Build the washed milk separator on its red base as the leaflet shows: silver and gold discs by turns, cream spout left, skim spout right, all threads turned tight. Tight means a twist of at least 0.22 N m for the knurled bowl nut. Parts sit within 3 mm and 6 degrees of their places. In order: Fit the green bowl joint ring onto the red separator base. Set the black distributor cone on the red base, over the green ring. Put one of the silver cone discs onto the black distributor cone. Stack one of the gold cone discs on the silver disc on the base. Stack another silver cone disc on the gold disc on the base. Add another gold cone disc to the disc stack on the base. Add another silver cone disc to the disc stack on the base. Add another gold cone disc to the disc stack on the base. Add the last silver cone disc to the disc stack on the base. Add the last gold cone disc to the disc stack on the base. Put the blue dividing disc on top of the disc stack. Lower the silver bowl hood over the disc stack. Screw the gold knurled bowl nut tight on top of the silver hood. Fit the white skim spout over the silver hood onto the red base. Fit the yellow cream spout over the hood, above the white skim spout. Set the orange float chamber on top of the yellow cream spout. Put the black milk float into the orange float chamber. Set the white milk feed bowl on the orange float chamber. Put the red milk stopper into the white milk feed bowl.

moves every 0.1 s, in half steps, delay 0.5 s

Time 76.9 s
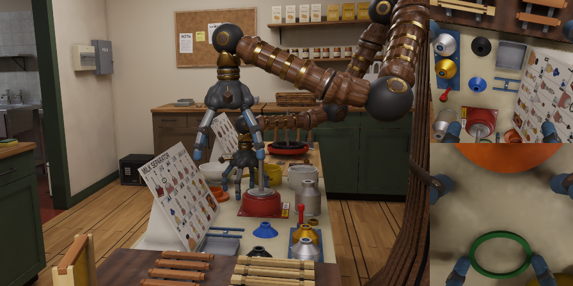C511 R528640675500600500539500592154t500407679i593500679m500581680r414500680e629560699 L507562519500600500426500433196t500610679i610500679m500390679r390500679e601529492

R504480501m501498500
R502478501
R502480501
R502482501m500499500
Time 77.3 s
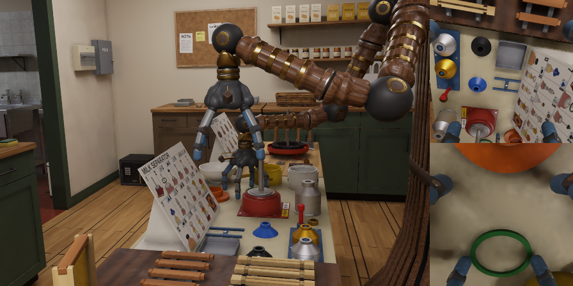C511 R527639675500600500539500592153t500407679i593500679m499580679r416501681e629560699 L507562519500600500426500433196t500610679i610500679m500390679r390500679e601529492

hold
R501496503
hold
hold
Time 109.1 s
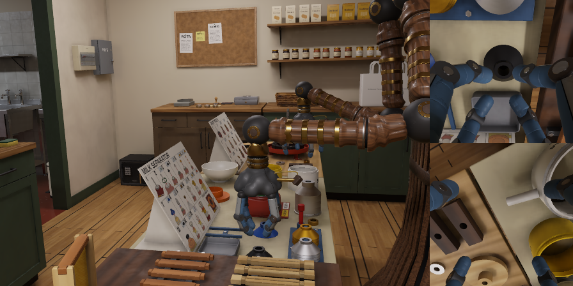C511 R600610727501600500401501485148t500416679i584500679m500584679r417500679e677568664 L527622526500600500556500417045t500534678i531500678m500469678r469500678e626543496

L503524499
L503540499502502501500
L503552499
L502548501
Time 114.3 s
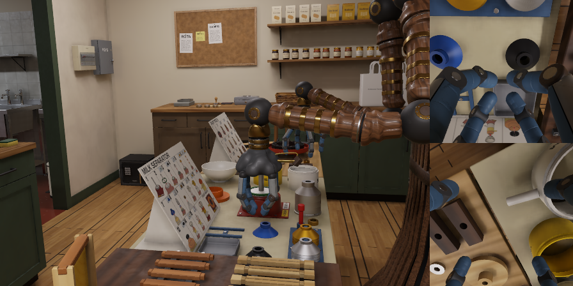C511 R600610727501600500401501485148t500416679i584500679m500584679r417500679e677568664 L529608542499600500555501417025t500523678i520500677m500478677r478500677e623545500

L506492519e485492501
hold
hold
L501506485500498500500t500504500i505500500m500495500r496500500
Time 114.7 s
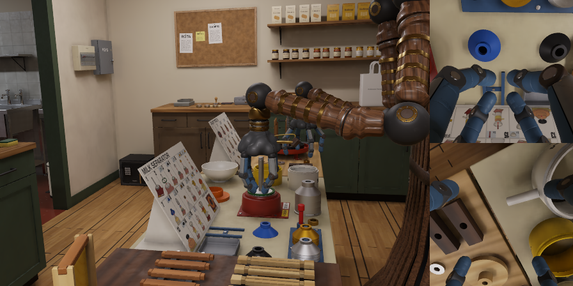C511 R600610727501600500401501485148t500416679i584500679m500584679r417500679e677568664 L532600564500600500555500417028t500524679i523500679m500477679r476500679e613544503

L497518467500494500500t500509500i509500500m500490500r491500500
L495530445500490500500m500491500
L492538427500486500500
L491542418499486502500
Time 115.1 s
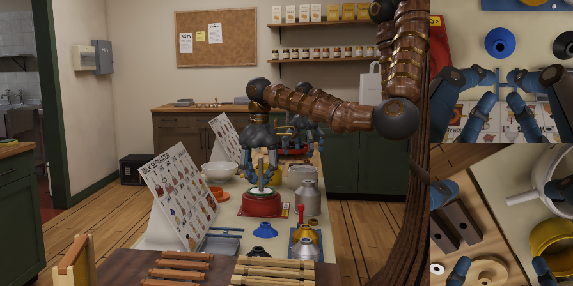C511 R600610727501600500401501485148t500416679i584500679m500584679r417500679e677568664 L532598569500600500555500417028t500524679i523500679m500477679r476500679e611543503

L490544416499486502500
L490544416500486500500
L491544418500484500500
L491542420499486502500
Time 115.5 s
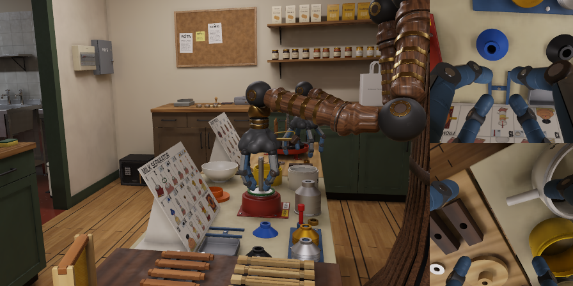C511 R600610727501600500401501485148t500416679i584500679m500584679r417500679e677568664 L531602562500600500559500419043t500531679i530500679m500469678r470500679e615543501

L491538424499486502500
L495528443497490501500
L498518463497494501500
L500508483499496502500
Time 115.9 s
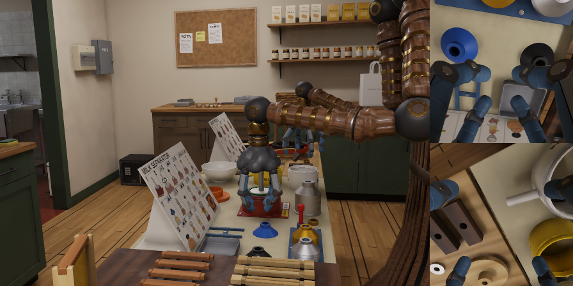C511 R600610727501600500401501485148t500416679i584500679m500584679r417500679e677568664 L529613541500600501568500427046t500533679i532500679m500467679r467500679e624543497

hold
hold
hold
hold
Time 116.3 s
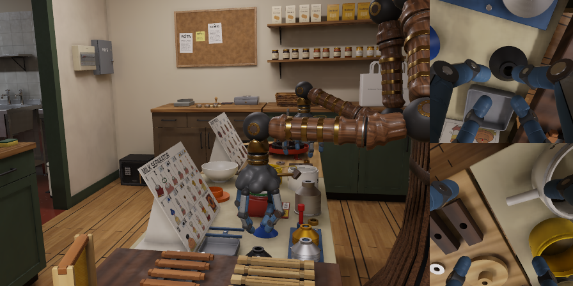C511 R600610727501600500401501485148t500416679i584500679m500584679r417500679e677568664 L527621526500600500574500433046t500533679i532500679m500467679r467500679e626543496

hold
hold
hold
hold
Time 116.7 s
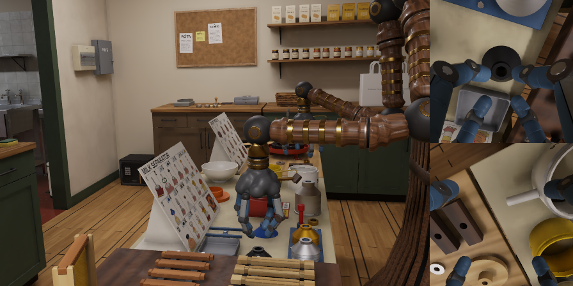C511 R600610727501600500401501485148t500416679i584500679m500584679r417500679e677568664 L526622525500600500575501434046t500533679i532500679m500467679r467500679e627543496

L501516503
L501536503498500499500
L501548503
L499550502
L501540503e493504508
L504526501
L503512499
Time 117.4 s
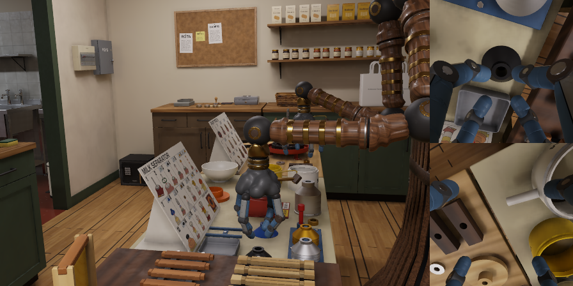C511 R600610727501600500401501485148t500416679i584500679m500584679r417500679e677568664 L526625525500600500575500434046t500533679i532500679m500467679r467500679e626544497

hold
hold
hold
Lt500497500i497500500m500502500r503500500
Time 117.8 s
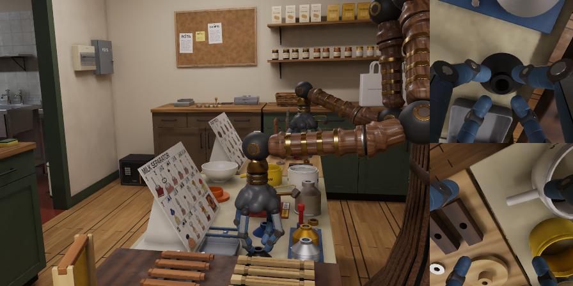C511 R600610727501600500401501485148t500416679i584500679m500584679r417500679e677568664 L526635525500600500575499434046t500533679i532500679m500467679r467500679e625545499

L501496503t500495500i494500500m500505500r505500500
Lt500495500r505500500
Lt500495500i494500500m500505500r505500500
Lt500495500m500505500r505500500
Lt500499499i498500499m500501499r502500499
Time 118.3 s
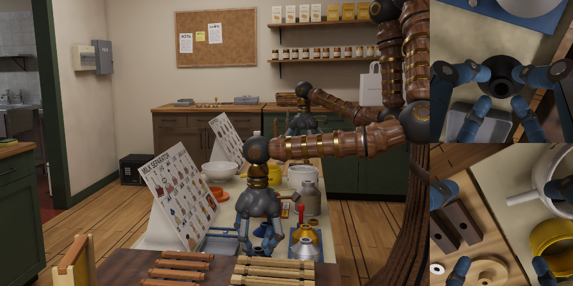C511 R600610727501600500401501485148t500416679i584500679m500584679r417500679e677568664 L526636525500600500575500434046t500533679i532500679m500467679r467500679e625545499

Lt500496498i494500497m500505498r506500498
Lr505500498
hold
hold
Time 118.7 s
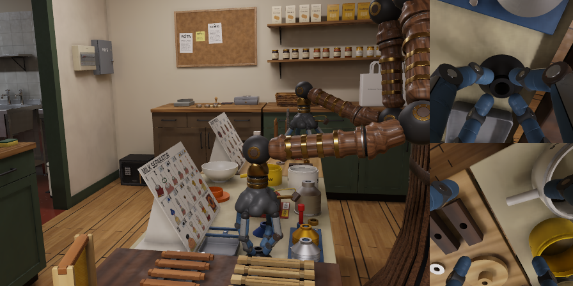C511 R600610727501600500401501485148t500416679i584500679m500584679r417500679e677568664 L526636525500600500575500434035t500526679i526500679m500472679r473500679e625545499

hold
hold
L504496501
hold
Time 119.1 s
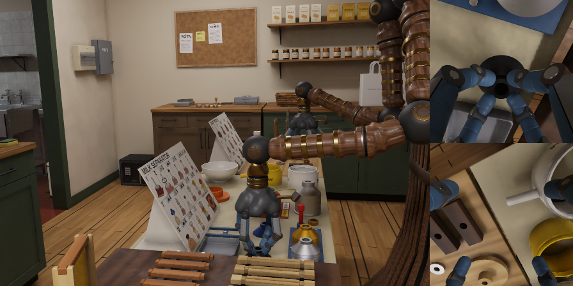C511 R600610727501600500401501485148t500416679i584500679m500584679r417500679e677568664 L526636525500600500575500434029t500524678i524500678m500475678r476500679e625545499

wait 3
L502496501
hold
L502494501
hold
L502492501
L502490501
L502486501
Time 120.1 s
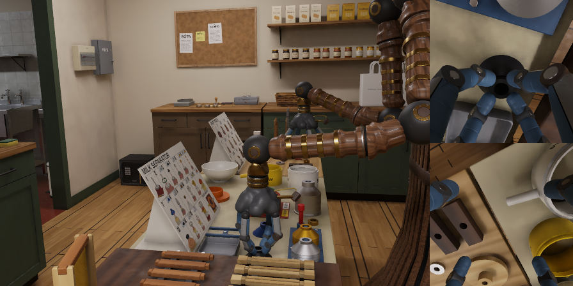C511 R600610727501600500401501485148t500416679i584500679m500584679r417500679e677568664 L526636525500600500575500434029t500524678i524500678m500475678r475500679e625545499

L503484503
L503488503
L502494501
hold
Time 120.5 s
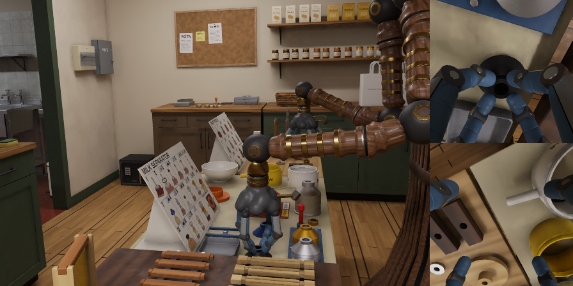C511 R600610727501600500401501485148t500416679i584500679m500584679r417500679e677568664 L526634525500600500575500434029t500524678i524500678m500475678r475500679e625545499

hold
L501474503
L502450505
L505426515500502500500
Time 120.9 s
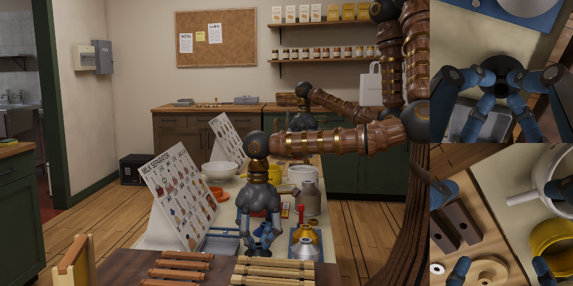C511 R600610727501600500401501485148t500416679i584500679m500584679r417500679e677568664 L526632525500600499575500434029t500524678i524500678m500475678r475500679e626544498

L507412532
L510420559501504498500
L512438585501506498500
L513450598501508498500
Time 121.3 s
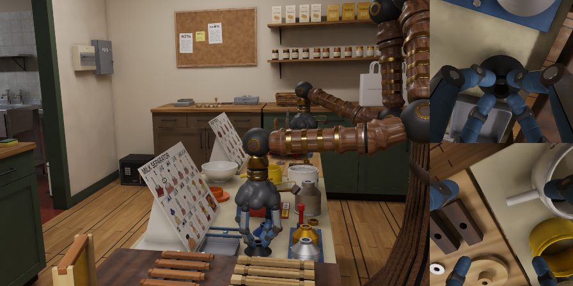C511 R600610727501600500401501485148t500416679i584500679m500584679r417500679e677568664 L526627525500600499575500434029t500524678i524499678m500475678r475500679e626544497

L516454602500508500500e465506519
L516458602500508500500
L516458602501508498500
L516458602501508498500e444492518
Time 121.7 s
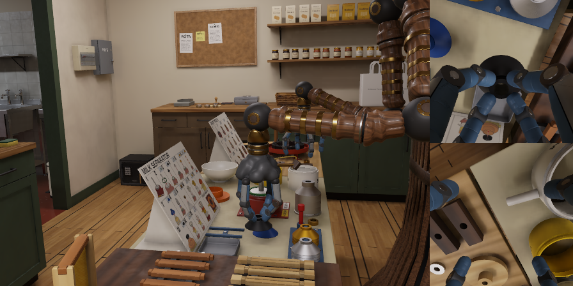C511 R600610727501600500401501485148t500416679i584500679m500584679r417500679e677568664 L528612535500600500574500432029t500524678i524499678m500475678r475500679e625542496

L516458602500508500500e426464494
L515458599502508501500e414454492
L515458599503508499500e409454503
L516458602503508499500e406450513
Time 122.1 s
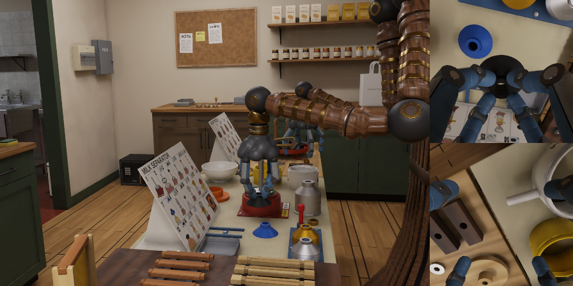C511 R600610727501600500401501485148t500416679i584500679m500584679r417500679e677568664 L531602559500600499569500428029t500524678i524499678m500475678r475500679e616545502

L516458602502508501500e404450523
L516458602502510501500e403448533
L514456601503508499500e409456546
L514456601503508499500e410450554
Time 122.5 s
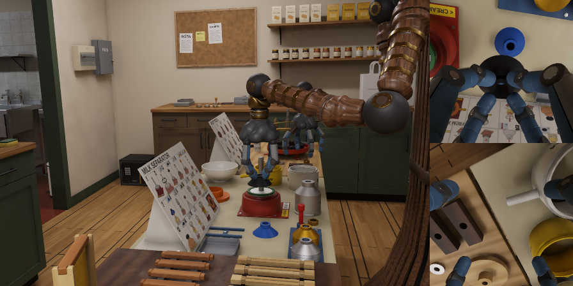C511 R600610727501600500401501485148t500416679i584500679m500584679r417500679e677568664 L533594578500600499565500424029t500524678i524499678m500475678r475500679e604539501

L515460599503508499500i496501499m500504499r505499498e422460563
L513468586502508501500e445482563
L513484569502506501500e465498555
L508506543
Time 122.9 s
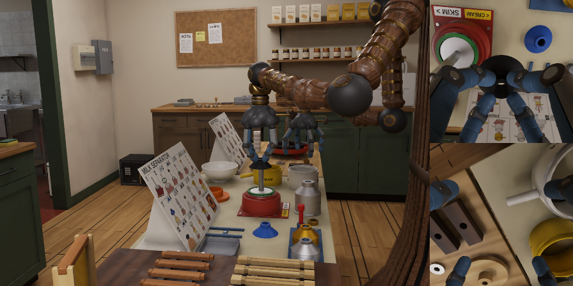C511 R600610727501600500401501485148t500416679i584500679m500584679r417500679e677568664 L536584603500600499560499420029t500524678i524499678m500475678r475500679e578525509

L505524521
L502520505
hold
hold
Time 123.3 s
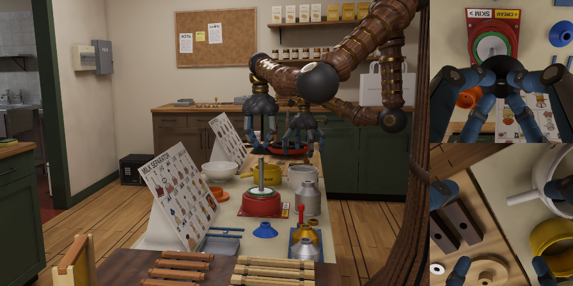C511 R600610727501600500401501485148t500416679i584500679m500584679r417500679e677568664 L539578620500600499556499417029t500524678i524500679m500476678r476500679e566520519

hold
L504512501
L504528501
L502536501i495500498m500503498r504501498
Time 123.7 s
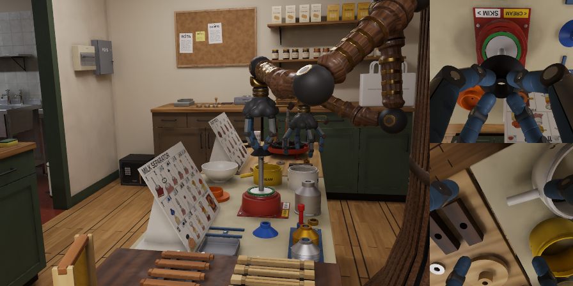C511 R600610727501600500401501485148t500416679i584500679m500584679r417500679e678568664 L539582624500600500555500417029t500524678i524500679m500476678r476500679e564522524

L503538499
L504544499
L502552501
L502570501e513518505
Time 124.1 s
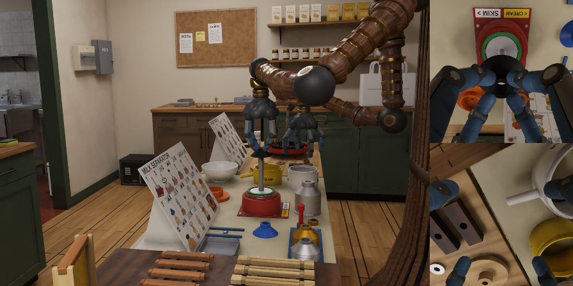C511 R600610727501600500401501485148t500416679i584500679m500584679r417500679e677568664 L539585625500600500555500417029t500524678i524500679m500476678r476500679e566523524

L502586501e517520506
L503582499
L503566499
L504544501
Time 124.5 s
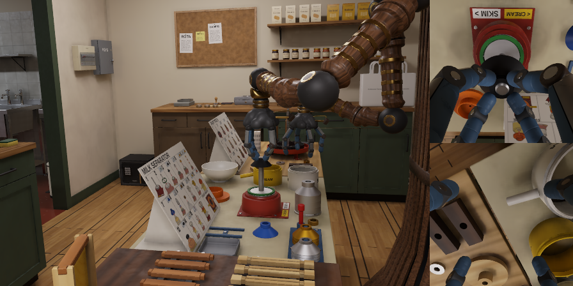C511 R600610727501600500401501485148t500416679i584500679m500584679r417500679e677568664 L539595624500600500555500417029t500524678i523500679m500476678r476501679e569527525

L504524501
L502510501
hold
hold
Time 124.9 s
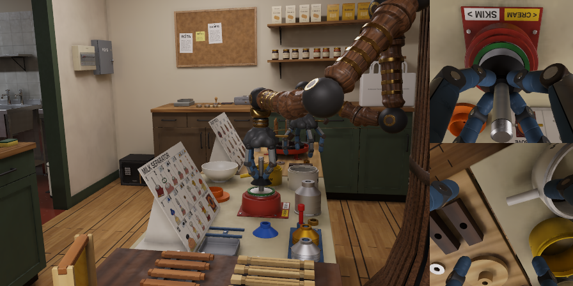C511 R600610727501600500401501485148t500416679i584500679m500584679r417500679e677568664 L539613624501600500555500417029t500524678i523500679m500476678r475501679e572532526

hold
Lt500499500i498501499m500501500r502499499
Lt500499500i499500500m500501500r501500500
Lt500501500i501500500m500499500r499500500
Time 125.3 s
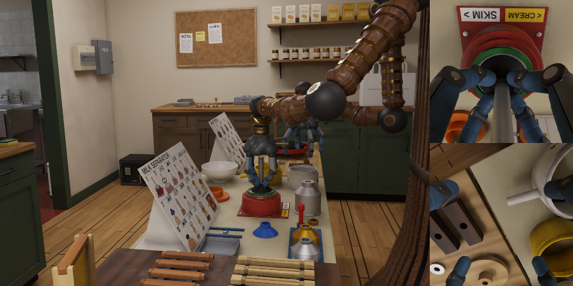C511 R600610727501600500401501485148t500416679i584500679m500584679r417500679e678568664 L539616625500600500555500417029t500524678i523500679m500476678r475501679e573533527

Lt500502500i502500500m500498500r498500500
Lt500503500i503500500m500497500r498500500
Lt500503500i503500500m500497500r497500500
Lt500506500i508500500m500494500r494500500
hold
Li505500500m500496501
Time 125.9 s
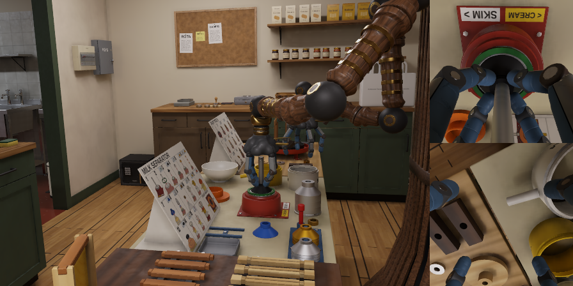C511 R600610727501600500401501485148t500416679i584500679m500584679r417500679e677568664 L539616625500600500555500417030t500525679i524500679m500475678r475500679e573533527

hold
Lt500501500
hold
L503488499
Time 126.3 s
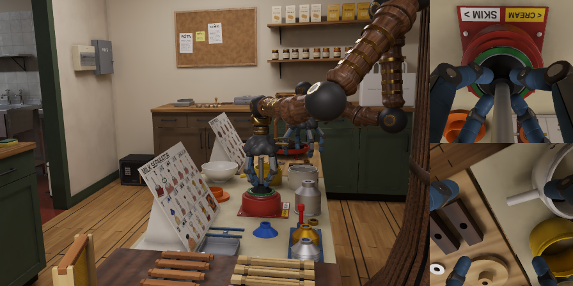C511 R600610727501600500401501485148t500416679i584500679m500584679r417500679e677568664 L539616625500600500555500417042t500531679i531500679m500470678r469500679e573533527

L503466499
L502440501
L502416501e475472493
L503400499e470464494
L502394501e471464498
L501394498e471466498
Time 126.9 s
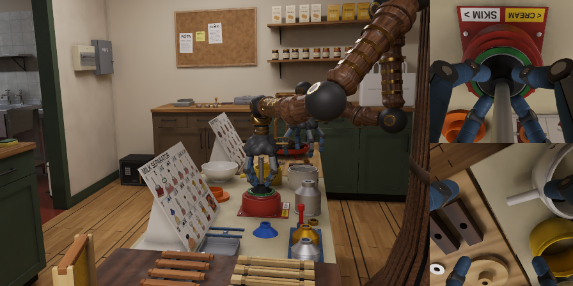C511 R600610727501600500401501485148t500416679i584500679m500584679r417500679e677568664 L539615625500600500555500417046t500533679i533500679m500468679r468500679e573533527

L502394494e471464498
L505398481e466444481
L510410461e470428459
L514438437e487426438
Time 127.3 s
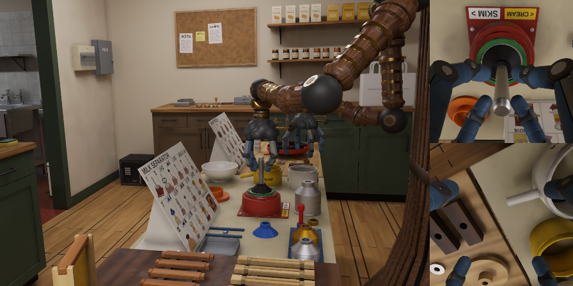C511 R600610727501600500401501485148t500416679i584500679m500584679r417500679e677568664 L539598624499600501555501417046t500533679i533500679m500468679r468500679e569527524

L518472415e512436415
L521504401e542466409
L522528399e561492414
L520544405e571504422
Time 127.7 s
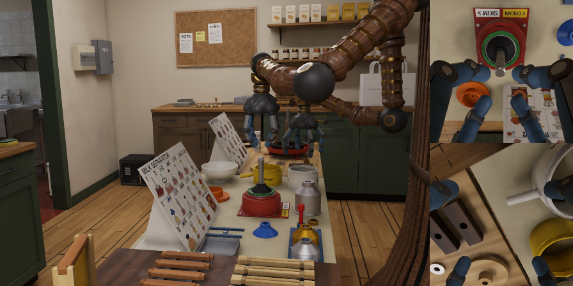C511 R600610727501600500401501485148t500416679i584500679m500584679r417500679e677568664 L540573621499600501555501417046t500533679i533500679m500468679r468500679e562514519

L518548409e573502427
L520548409
L520548409
L519548411
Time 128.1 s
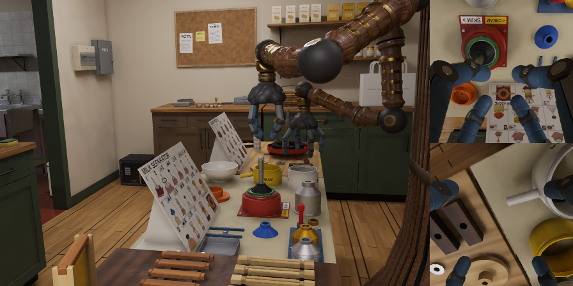C511 R600610727501600500401501485148t500416679i584500679m500584679r417500679e677568664 L543568606499600500555501417046t500533679i533500679m500468679r468500679e566506504

L520548409
L520548409
L519548411
L519548411
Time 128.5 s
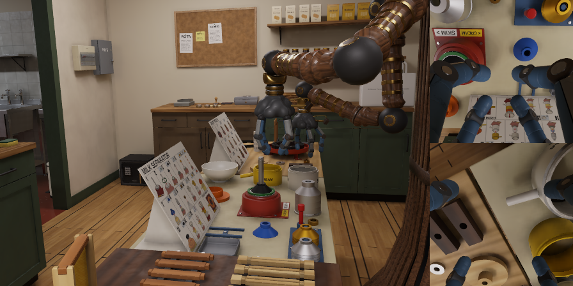C511 R600610727501600500401501485148t500416679i584500679m500584679r417500679e677568664 L548580582500600501555501417046t500533679i533500679m500468679r468500679e588506483

L520548409
L520548409e562478469
L519548411
L519548411
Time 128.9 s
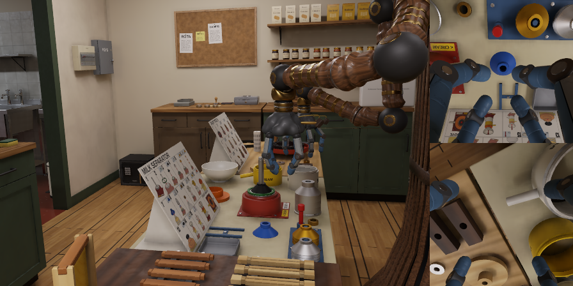C511 R600610727501600500401501485148t500416679i584500679m500584679r417500679e677568664 L551592562500600501555501417046t500533679i533500679m500468679r468500679e606504472

L519546413
L517538425
L514528445
L509516469
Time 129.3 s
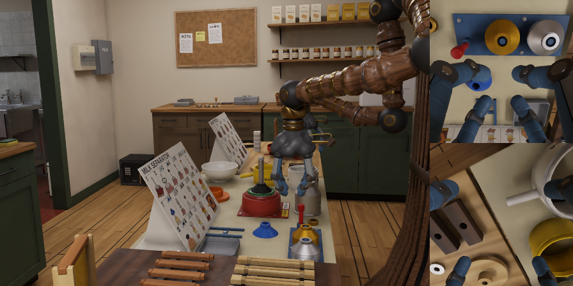C511 R600610727501600500401501485148t500416679i584500679m500584679r417500679e677568664 L555603542500600500555500417046t500533679i533500679m500468679r468500679e621500465

hold
L502498501
hold
hold
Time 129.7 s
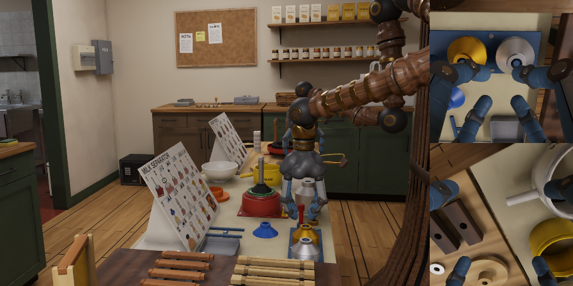C511 R600610727501600500401501485148t500416679i584500679m500584679r417500679e677568664 L559613524500600501555500417046t500533679i533500679m500468679r468500679e631498462

L501516498
L499534496
L499548496498498499500
L501550496
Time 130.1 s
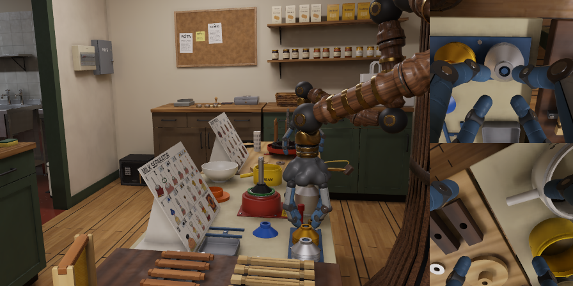C511 R600610727501600500401501485148t500416679i584500679m500584679r417500679e677568664 L559614522500600500555500417046t500533679i533500679m500468679r468500679e632498462

L504542501
L502526501
L502510501
hold
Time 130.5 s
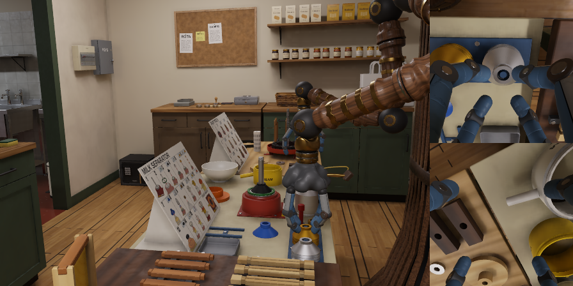C511 R600610727501600500401501485148t500416679i584500679m500584679r417500679e677568664 L559621521500600500556500417046t500533679i533500679m500468679r468500679e631501464

L504498501
hold
Lt500498500i497500500m500503500r503500500
L501498503t500492500i494500500m500505500r505500500
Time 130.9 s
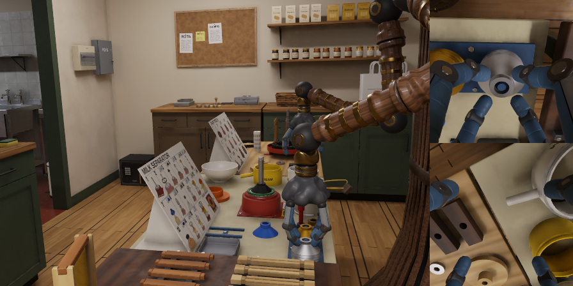C511 R600610727501600500401501485148t500416679i584500679m500584679r417500679e677568664 L559628520501600500556499417046t500533679i533500679m500468679r468500679e630505466

Lt500496500m500505500
L502500501t500495500i494500500m500506500r505500500
Lt500496500i495500500m500505500r505500500
Lt500497499i495500498m500505498r505500498
Lt500496498i493500496m500507496r506500497
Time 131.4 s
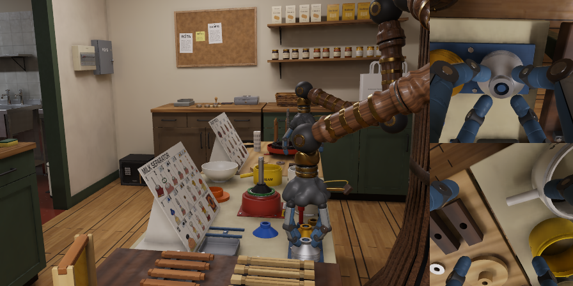C511 R600610727501600500401501485148t500416679i584500679m500584679r417500679e677568664 L559628520500600500556499417043t500532679i532500679m500469679r469500679e630505466

hold
hold
Lm500505497
hold
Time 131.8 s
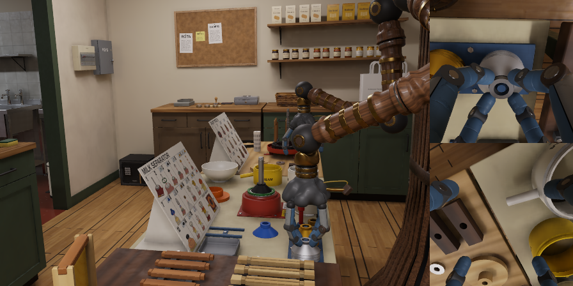C511 R600610727501600500401501485148t500416679i584500679m500584679r417500679e677568664 L559628520500600500556499417032t500525679i526500680m500474680r474500679e630506466

Lm500505498
L501496503
hold
L502494501
L502490501
L504488501
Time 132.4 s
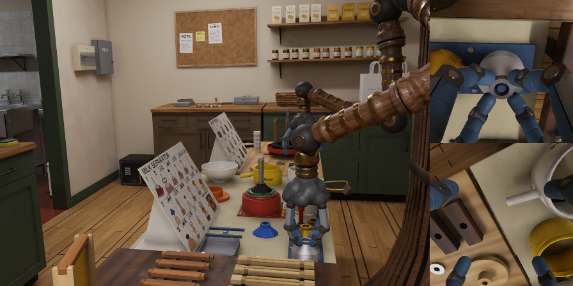C511 R600610727501600500401501485148t500416679i584500679m500584679r417500679e677568664 L559628520500600500556499417031t500525678i525500678m500475678r475501679e630506466

L504486501
L502484501
hold
hold
